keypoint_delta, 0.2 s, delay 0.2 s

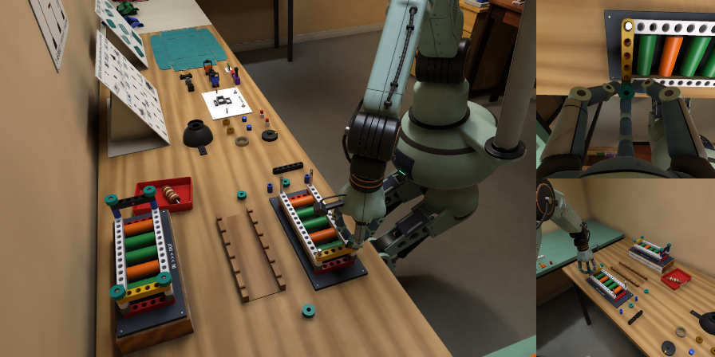R 165 603 531, 0 100 -1, 17 1 99, 19, tips 0 -17 146, 16 9 146, -14 9 146. Base. Camera 683, -2 64 77, 100 3 0

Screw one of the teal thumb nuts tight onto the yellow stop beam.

R500500500507500496496500506t500497500i503501500m497502500 B500500500
